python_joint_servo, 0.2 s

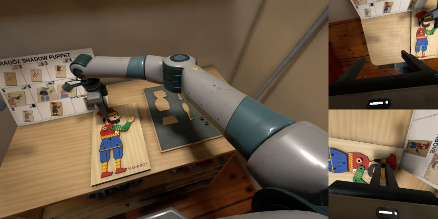R joints 81 -4 -89 63 81 -87 -23, 655 124 42, 0 0 -100, 100 0 0, 15. L joints 104 64 -83 108 -78 107 -135, 529 410 296, 0 0 -100, 0 -100 0, 128. Torso joints 632. Base. Head -16 49. Camera 131 -19 604, 63 -18 -75, -28 -96 0
right.servo_j([1.406, -0.076, -1.560, 1.092, 1.405, -1.513, -0.398])
right.gripper.move(0.015)
left.servo_j([1.816, 1.125, -1.445, 1.877, -1.361, 1.867, -2.352])
left.gripper.move(0.128)
torso.move(0.632)
base.move(0.000, 0.000, 0.000)
head.move(-0.279, 0.849)

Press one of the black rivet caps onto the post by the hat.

right.servo_j([1.406, -0.077, -1.560, 1.090, 1.406, -1.514, -0.399])
right.gripper.move(0.030)
